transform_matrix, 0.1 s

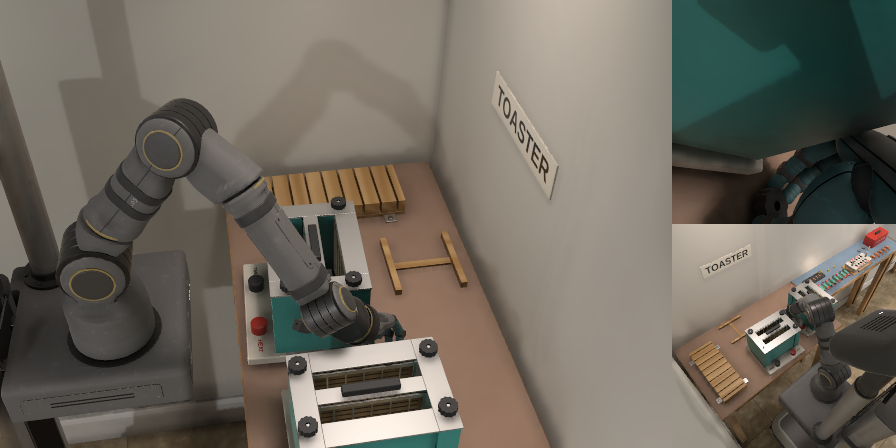R 488 -104 15, 18 -18 -97, 71 70 0, 20, tips 13 23 104, 18 55 105, 4 56 105. Base. Camera 271 -900 1009, 13 75 -65, 99 -16 0
matrix: -0.680 0.711 0.180 0.488 0.688 0.703 -0.179 -0.104 -0.254 0.002 -0.967 0.015; gripper: 0.020; thumb: 0.013 0.023 0.104; index: 0.018 0.055 0.105; middle: 0.004 0.056 0.105
base: 0.000 0.000 0.000

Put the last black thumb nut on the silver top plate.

matrix: -0.680 0.711 0.180 0.487 0.688 0.703 -0.179 -0.105 -0.254 0.002 -0.967 0.017; gripper: 0.004; thumb: 0.014 0.032 0.102; index: 0.017 0.049 0.103; middle: 0.004 0.052 0.104
